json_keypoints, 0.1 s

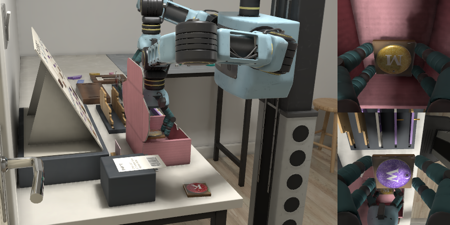R 334 -111 190, 0 0 -100, -100 -6 0, 53, tips 19 -35 131, 19 35 131, -19 35 131, -19 -35 131. L 353 57 54, 0 0 -100, 100 7 0, 53, tips 19 35 131, 19 -35 131, -19 -35 131, -19 35 131. Base. Camera 602 1274 508, -22 -93 -30, -97 23 3
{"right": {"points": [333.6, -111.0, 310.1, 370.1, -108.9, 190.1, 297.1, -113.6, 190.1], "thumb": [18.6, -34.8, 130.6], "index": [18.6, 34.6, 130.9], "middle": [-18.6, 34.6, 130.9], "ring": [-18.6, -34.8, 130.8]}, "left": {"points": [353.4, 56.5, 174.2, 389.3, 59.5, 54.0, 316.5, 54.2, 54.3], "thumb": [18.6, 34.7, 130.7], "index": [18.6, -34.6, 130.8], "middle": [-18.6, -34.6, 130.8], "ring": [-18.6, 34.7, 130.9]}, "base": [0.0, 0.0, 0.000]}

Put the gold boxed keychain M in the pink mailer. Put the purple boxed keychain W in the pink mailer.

{"right": {"points": [333.7, -111.1, 310.2, 362.6, -109.4, 190.1, 304.5, -113.1, 190.2], "thumb": [18.6, -28.1, 130.1], "index": [18.6, 21.9, 129.3], "middle": [-18.6, 21.7, 129.3], "ring": [-18.6, -21.7, 129.1]}, "left": {"points": [352.4, 57.3, 139.7, 381.5, 59.2, 19.8, 323.6, 55.0, 19.7], "thumb": [18.6, 30.7, 130.7], "index": [18.6, -28.0, 130.3], "middle": [-18.6, -28.1, 130.3], "ring": [-18.6, 28.2, 130.4]}, "base": [0.0, 0.1, 0.000]}
